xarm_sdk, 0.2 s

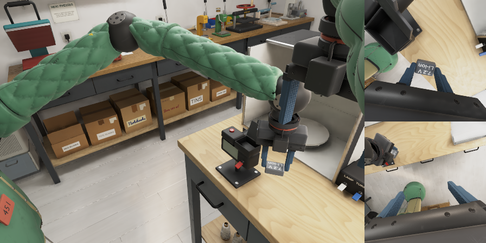R 646 -418 394, 0 0 -100, 0 -100 0, 110. L 783 -264 142, 1 0 -100, 62 -78 1, 47. Camera 352 -556 605, 40 74 -55, 86 -51 -7
right.set_servo_cartesian([646.2, -418.4, 393.8, -179.9, 0.1, 0.0])
right.set_gripper_position(850)
left.set_servo_cartesian([783.2, -263.6, 141.5, 179.7, -0.4, 38.5])
left.set_gripper_position(364)

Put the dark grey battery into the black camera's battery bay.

right.set_servo_cartesian([646.2, -418.3, 394.3, -180.0, 0.1, 0.0])
left.set_servo_cartesian([779.4, -253.8, 174.9, 180.2, -0.1, 29.0])
left.set_gripper_position(317)
